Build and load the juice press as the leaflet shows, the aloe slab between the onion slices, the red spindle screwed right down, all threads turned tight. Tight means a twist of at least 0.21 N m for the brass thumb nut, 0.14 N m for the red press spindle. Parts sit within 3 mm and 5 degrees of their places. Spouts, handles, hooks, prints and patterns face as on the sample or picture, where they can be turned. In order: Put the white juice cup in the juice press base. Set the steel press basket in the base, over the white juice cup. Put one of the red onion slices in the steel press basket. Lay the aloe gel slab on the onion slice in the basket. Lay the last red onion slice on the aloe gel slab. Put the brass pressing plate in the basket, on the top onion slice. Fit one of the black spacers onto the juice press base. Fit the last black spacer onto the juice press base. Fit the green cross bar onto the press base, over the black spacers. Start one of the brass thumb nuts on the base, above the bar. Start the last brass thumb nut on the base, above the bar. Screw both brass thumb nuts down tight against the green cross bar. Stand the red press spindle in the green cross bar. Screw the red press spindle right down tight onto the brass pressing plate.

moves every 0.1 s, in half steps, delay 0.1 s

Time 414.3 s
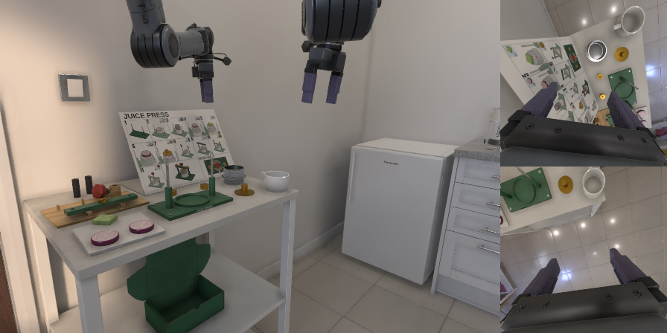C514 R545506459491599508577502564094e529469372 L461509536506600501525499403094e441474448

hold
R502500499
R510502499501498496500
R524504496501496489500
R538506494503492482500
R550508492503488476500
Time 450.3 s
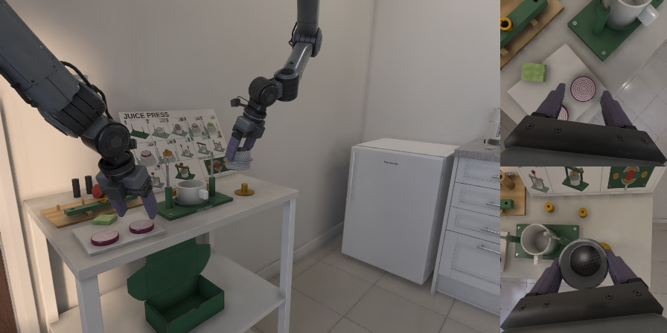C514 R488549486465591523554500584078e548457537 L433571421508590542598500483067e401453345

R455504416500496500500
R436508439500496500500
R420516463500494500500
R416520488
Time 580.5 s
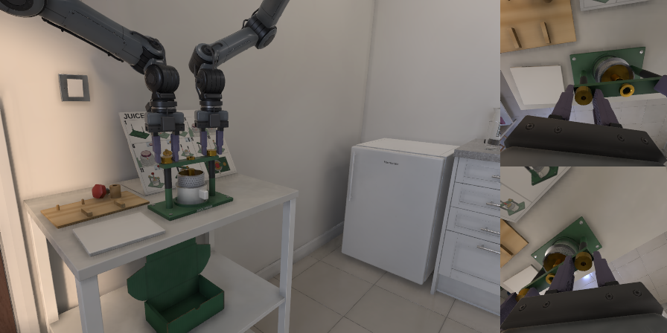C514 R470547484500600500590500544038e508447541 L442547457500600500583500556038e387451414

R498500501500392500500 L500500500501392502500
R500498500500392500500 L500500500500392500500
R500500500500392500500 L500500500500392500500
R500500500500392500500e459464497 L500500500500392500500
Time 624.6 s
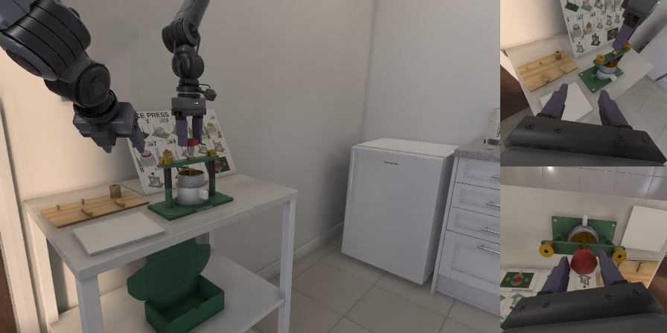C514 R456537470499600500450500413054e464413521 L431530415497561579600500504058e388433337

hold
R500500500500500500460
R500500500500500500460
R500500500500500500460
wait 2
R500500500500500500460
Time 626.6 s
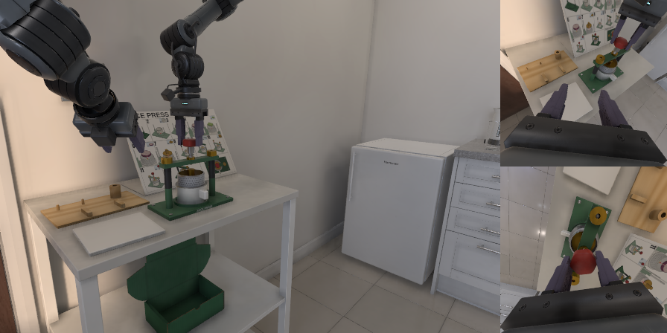C514 R456538470500600501407500537045e473427529 L431530415497561579600500504058e388433337

R500500500500608500500
R500500500500608500500
R500500500498610501500
R500500500500610500500
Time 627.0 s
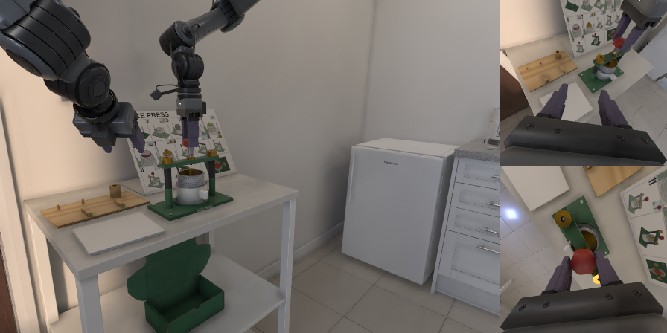C514 R456538470500600500464500593045e479435531 L431530415497561579600500504058e389433337

R498500501500608500500
R498500501498608501500e522528503
R498500501500608500500e507508502
R498500501500610500500e504504501
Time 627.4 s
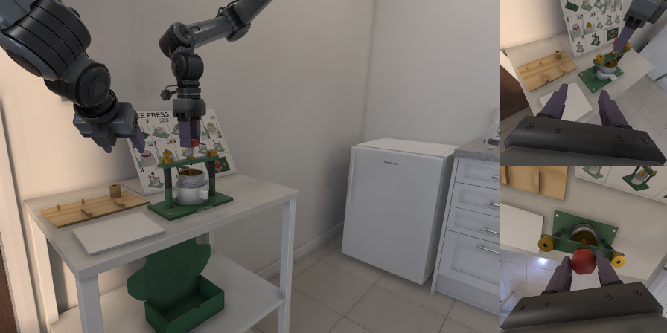C514 R456538470500600500544500590045e484442532 L431530415497561579600500504058e389433337

R498500501500610500500e501498502
R498500501501608502500e503502501
R500500500501608502500e501500502
R500500500500610500500e503502501
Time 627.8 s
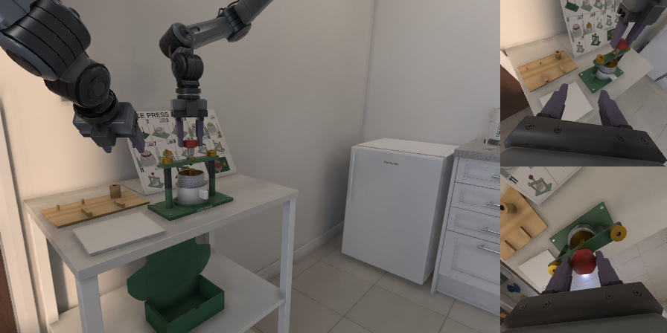C514 R456539470500600500596500529045e485443532 L431530415497561579600500504058e389433337

R500500500500610500500e501498502
R500500500501610502500e504504501
R500502500500608500500e501500502
R500502500500608500500e503502501
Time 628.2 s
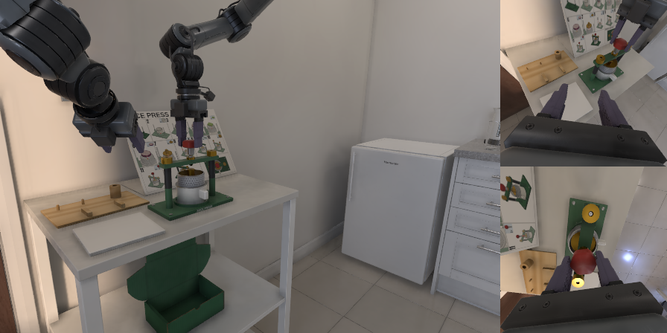C514 R456539470500600500586500449045e485443532 L431530415496561579600500504058e388433337

R500502500501608502500e504506501
R500502500500608500500e504506501
R500502500500610500500
R500502500500604500500e516522499
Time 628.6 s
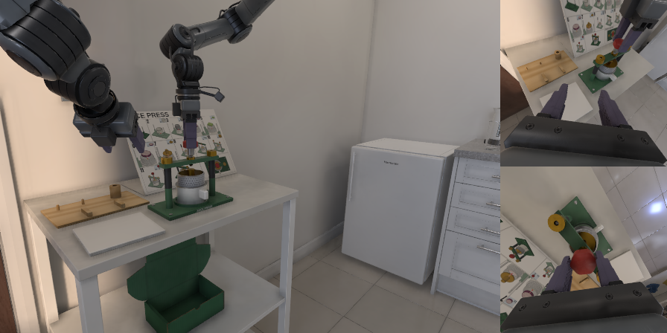C514 R456539470500600500521500402045e486444532 L431530415497561579600500504058e388433337

R500500500500594500500
R500500500500576500500
R500500500500556500500
R500500500500536500500
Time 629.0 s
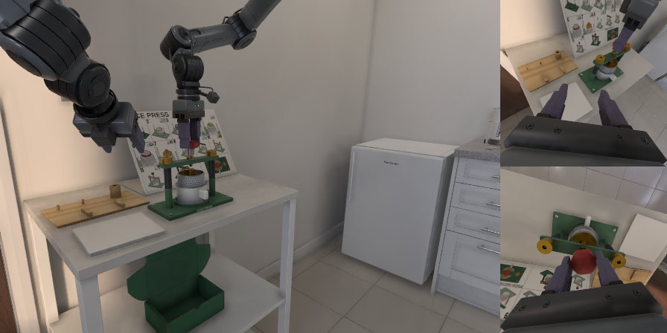C514 R456539470500600500458500409045e490449532 L431530415497561579600500504058e388433336

R500500500500516500500
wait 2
R500500500500500500510
R500500500500500500509
hold
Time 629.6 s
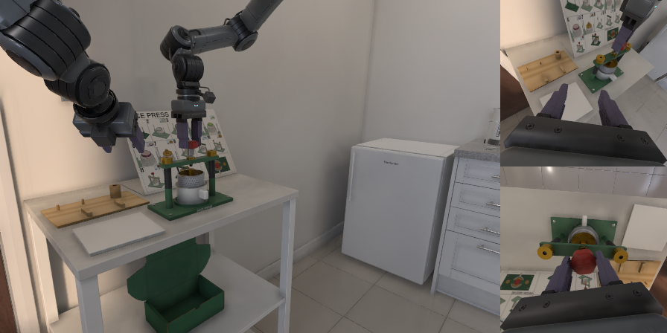C514 R456539470500600500448500414045e491450531 L431530415496561579600500504058e388433336

hold
hold
hold
R500500500500490500500
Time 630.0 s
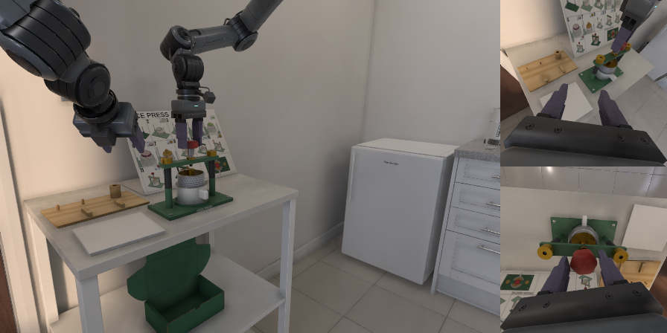C514 R456539470500600500448500414054e491450531 L431530415497561579600500504058e388433336

R500500500500474500500
R500500500500454500500
R500500500500432500500e484478503
R500500500500414500500
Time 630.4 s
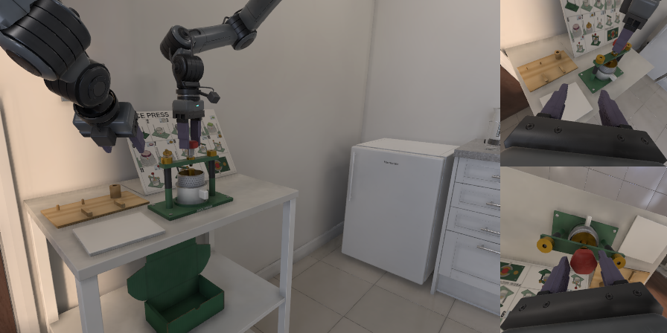C514 R456539470500600500472500404054e490449532 L431530415497561579600500504058e388433336

R500500500500402500500
R501500497500394500500e475468500
R500500500500392500500
R498498501500392500500
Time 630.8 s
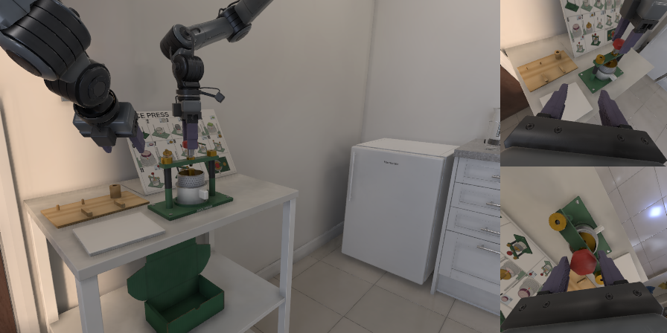C514 R456539470500600500545500411054e485443532 L431530415497561579600500504058e388433337

R500498500500392500500e473466496
R500500500500390500500
R500500500500390500500
R500500500500392500500e473464490
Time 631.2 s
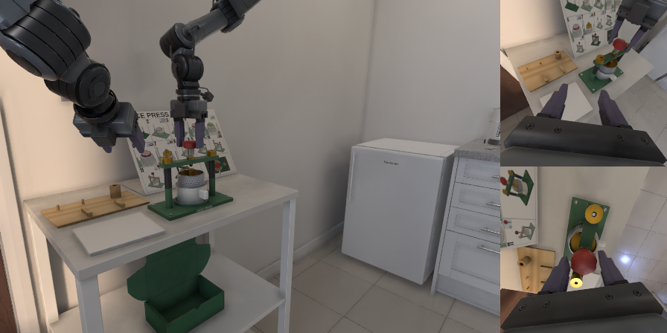C514 R456539470500600500596500473054e479436531 L431530415497561579600500504058e388433336

R500500500500392500500
R500500500500392500500
R502500499500392500500e472460484
R500500500500392500500e482474489
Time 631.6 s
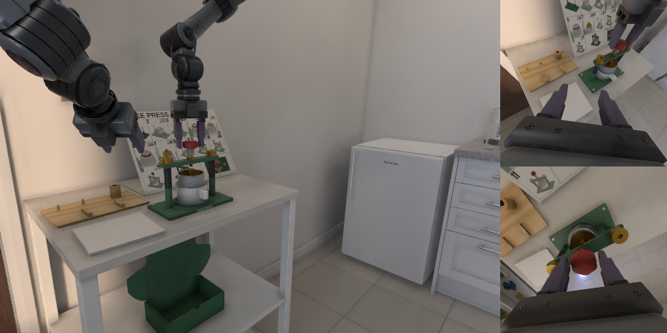C514 R456539470500600500585500552054e474428529 L431530415496561579600500504058e388433337

R498500501500390500500e492488494
R502500499500390500500e500500500
R500500500500392500500e500500500
R501500502500392500500e497496499
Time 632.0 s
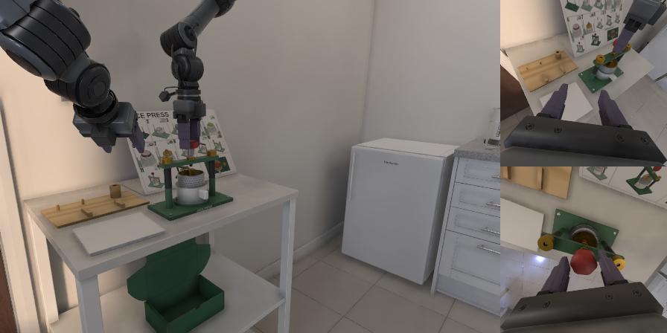C514 R456539470500600500519500598054e471425527 L431530415496561579600500504058e389433337

R500500500500390500500e500500500
R500500500500390500500e503504501
R500500500500392500500e501498502
R500500500500392500500e503504501
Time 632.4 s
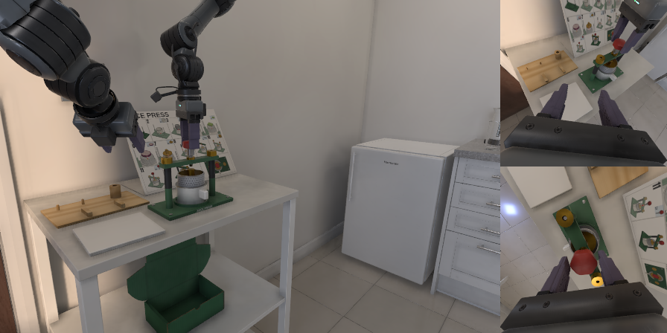C514 R456539470500600500441500581054e471425527 L431530415497561579600500504058e388433336

R500500500500390500500e497496497
R500500500500392500500e500500500
R498498501500392500500e501498502
R500500500500392500500e497496497
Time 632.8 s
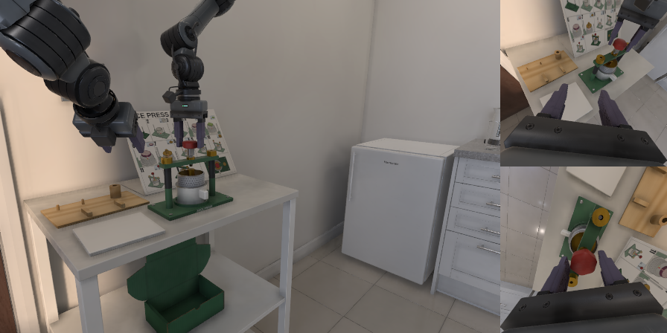C514 R456539470500600500401500512054e471424527 L431530415496561579600500504058e388433337

R500500500500390500500
R500500500500396500500
R500500500500408500500
R500500500500424500500
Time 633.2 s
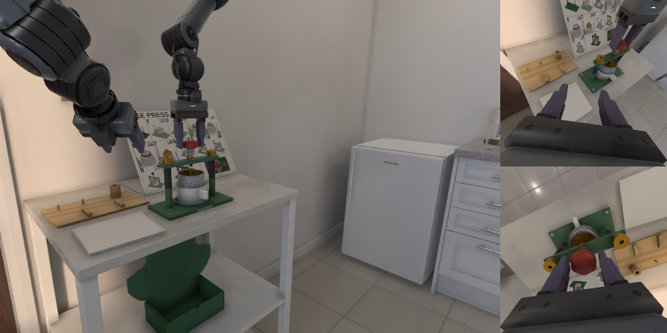C514 R456539470499600500422500438054e468420525 L431530415496561579600500504058e388433337

R500500500500442500500
R500500500500464500500e483474480
hold
hold
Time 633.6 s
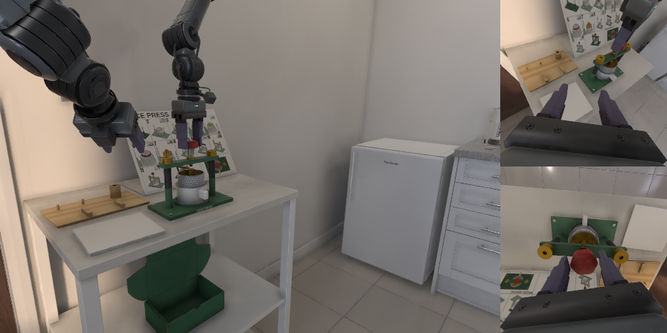C514 R456539470499600500450500413054e464415520 L431530415497561579600500504058e388433337

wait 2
R500500500500500500460
R500500500500500500460
R500500500500500500460
R500500500500500500460
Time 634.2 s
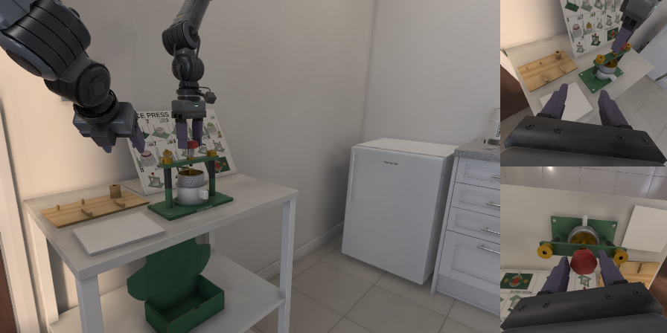C514 R456539470499600500450500413052e464414520 L431530415497561579600500504058e388433337

R500500500500500500490
R500500500500500500490
R500500500500510500490
R500500500500526500500
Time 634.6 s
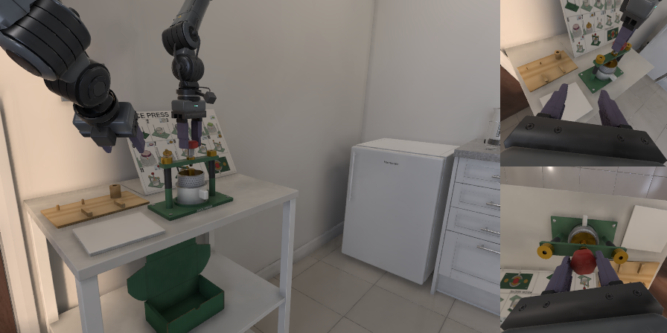C514 R456539470499600500449500414045e464414520 L431530415497561579600500504058e388433337

R500500500500546500500
R500500500500566500500
R500500500500586500500
R500500500500602500500e539556535
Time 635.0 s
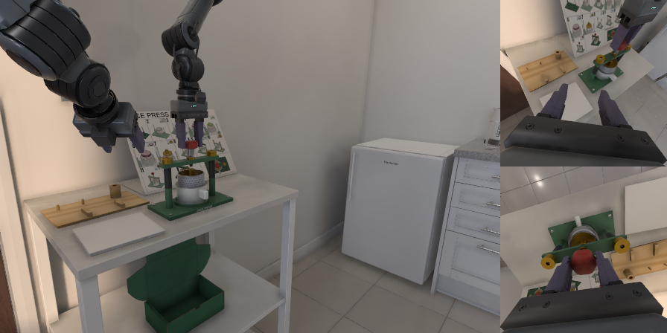C514 R456539470499600500419500441045e466418523 L431530415497561579600500504058e388433337

R500500500500612500500
R500500500498614501500
R500500500498612501500
R500500500498612501500
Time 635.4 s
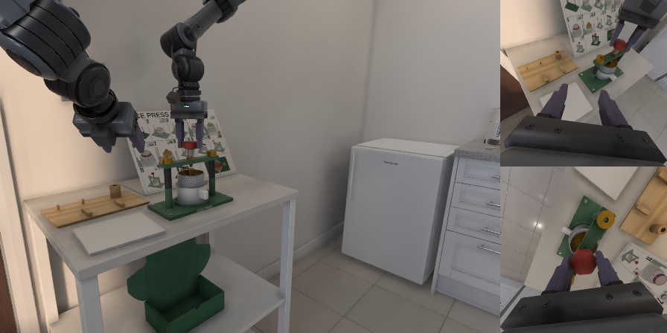C514 R456540470500600501402500520045e474429529 L431530415497561579600500504058e388433336

R500500500498614501500
R500500500500614500500
R500500500500614500500e523530505
R500500500500614500500
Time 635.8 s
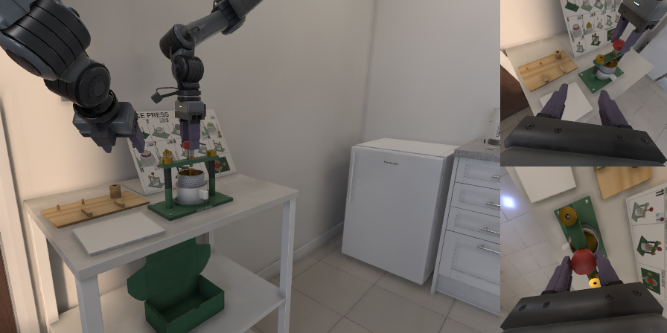C514 R456540470500600500452500588045e480437531 L431530415497561579600500504058e388433336

R500500500500614500500e522528503
R500500500500614500500
R500500500500614500500e520526502
R500500500500614500500e509510501
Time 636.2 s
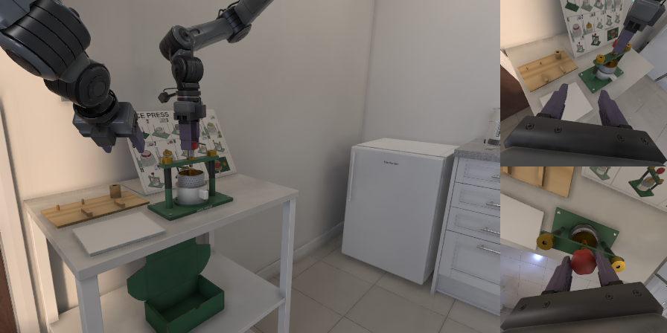C514 R456540470500600500535500594045e485444532 L431530415497561579600500504058e388433337

R500500500500614500500e501498502
R500500500500614500500e503500501
R500500500501612502500e503502501
R500500500500614500500e498498501
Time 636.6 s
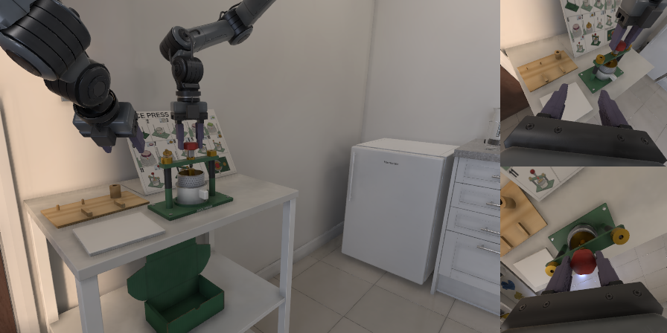C514 R456540470500600500594500535045e486445532 L431530415497561579600500504058e388433337

R500500500500614500500e503502501
R500500500500614500500e503502501
R500500500500614500500e504504501
R500500500500614500500e502502499
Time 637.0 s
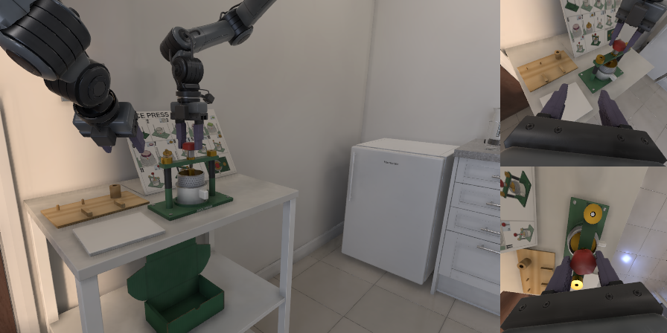C514 R456541470500600500587500451045e487446532 L431530415497561579600500504058e388433337

R500500500500614500500e504504501
R500500500500614500500e498498501
R500500500500602500500e500500500
R500500500500582500500
